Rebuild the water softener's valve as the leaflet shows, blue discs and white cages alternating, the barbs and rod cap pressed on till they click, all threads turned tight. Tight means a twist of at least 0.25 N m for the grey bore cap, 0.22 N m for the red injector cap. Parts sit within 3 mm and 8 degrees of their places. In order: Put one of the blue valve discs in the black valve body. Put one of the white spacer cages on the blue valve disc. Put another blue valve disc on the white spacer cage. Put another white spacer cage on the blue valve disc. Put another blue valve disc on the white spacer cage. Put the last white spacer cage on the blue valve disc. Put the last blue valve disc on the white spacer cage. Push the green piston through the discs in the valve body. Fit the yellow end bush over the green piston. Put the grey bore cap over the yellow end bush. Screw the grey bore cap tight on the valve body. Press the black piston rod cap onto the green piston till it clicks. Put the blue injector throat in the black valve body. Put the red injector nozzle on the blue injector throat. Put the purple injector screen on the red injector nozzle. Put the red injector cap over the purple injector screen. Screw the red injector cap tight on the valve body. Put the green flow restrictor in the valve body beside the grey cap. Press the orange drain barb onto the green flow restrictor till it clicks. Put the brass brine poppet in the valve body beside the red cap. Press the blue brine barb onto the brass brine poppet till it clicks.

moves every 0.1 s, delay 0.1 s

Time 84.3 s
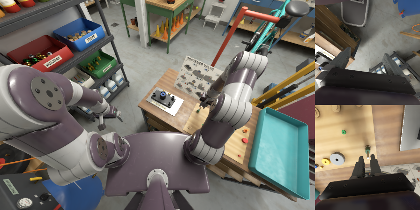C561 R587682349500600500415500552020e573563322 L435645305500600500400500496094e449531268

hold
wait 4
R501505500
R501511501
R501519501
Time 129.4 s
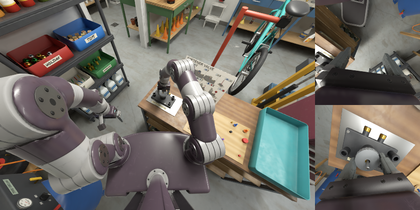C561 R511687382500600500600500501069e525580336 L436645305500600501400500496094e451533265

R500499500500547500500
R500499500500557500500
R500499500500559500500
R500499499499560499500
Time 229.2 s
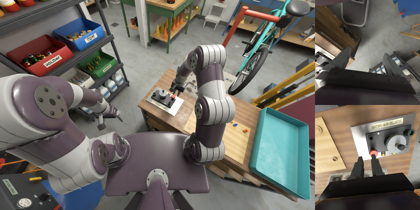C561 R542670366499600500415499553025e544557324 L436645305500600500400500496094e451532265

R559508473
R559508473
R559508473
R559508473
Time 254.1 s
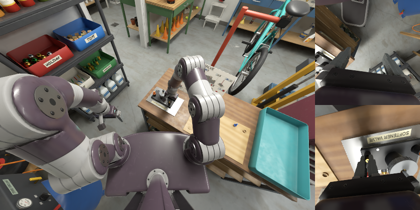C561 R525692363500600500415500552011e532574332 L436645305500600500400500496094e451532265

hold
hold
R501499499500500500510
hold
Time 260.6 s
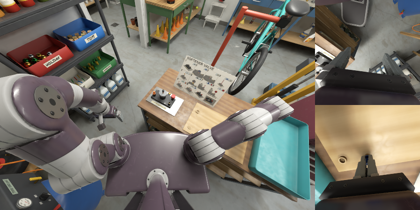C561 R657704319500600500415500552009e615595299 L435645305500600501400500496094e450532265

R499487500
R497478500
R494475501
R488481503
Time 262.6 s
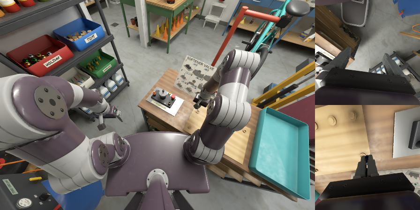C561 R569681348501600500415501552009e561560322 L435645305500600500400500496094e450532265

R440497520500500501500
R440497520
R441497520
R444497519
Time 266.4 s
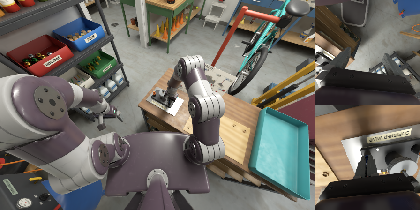C561 R525692364501600501415500553009e531573332 L436645305500600501400500496094e451532265

hold
R500511498
hold
hold
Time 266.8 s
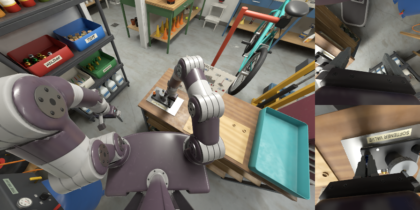C561 R525692365501600501415500553009e531574333 L436645305500600501400500496094e451533266

R500507498
R500503498
R500499498
R500496498
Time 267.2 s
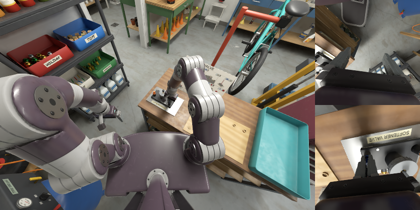C561 R525692364501600501415500553009e531573332 L436645305500600501400500496094e451532265

R500495498
hold
hold
R500495499499500501510
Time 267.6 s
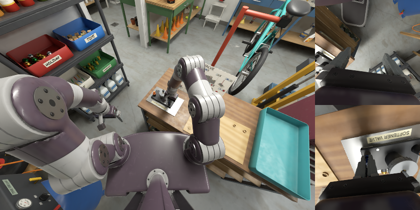C561 R525692363501600501415500553009e531573331 L436645304500600500400500496094e451532264

hold
hold
hold
hold
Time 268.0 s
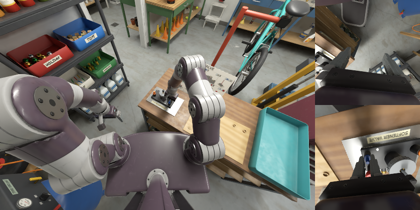C561 R525691363500600500415500553019e532572331 L436645305500600501400500496094e451532265

hold
hold
R500494498
R500486498
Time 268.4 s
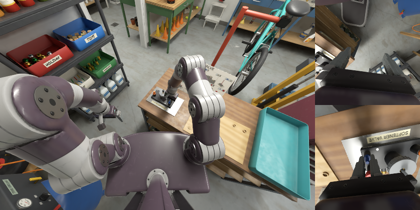C561 R525690363500600500415500553019e532572331 L436645305500600500400500496094e451532265

R500475499
R498465499
R493456497
R486452494500500500540
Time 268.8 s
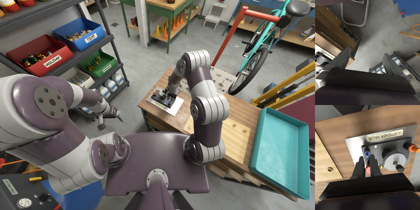C561 R524676363500600500415500553019e532561325 L436645305500600500400500496094e451532265

R481456492500500500540
R480466491499500500540
R484478493499500500535
R489486496
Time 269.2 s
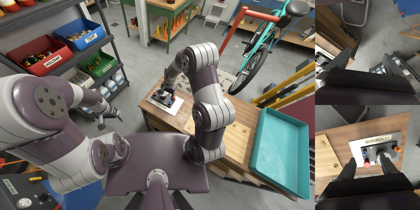C561 R517662360500600501415500553084e530553318 L436645305500600500400500496094e451532265

R495493498
hold
hold
hold
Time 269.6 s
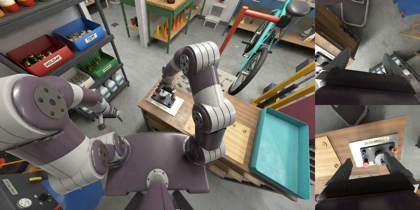C561 R515660359500600500415500553094e529551315 L436645305500600500400500496094e451532265

hold
hold
hold
hold
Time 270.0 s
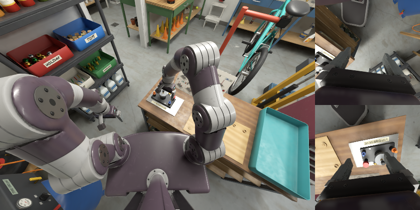C561 R515660359500600500415500553094e529551315 L436645305500600501400500496094e451532265

hold
hold
hold
hold
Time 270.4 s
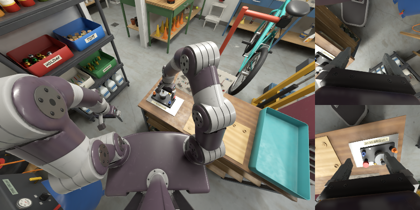C561 R515660359500600500415500553094e529551315 L436645305500600501400500496094e451532265

done
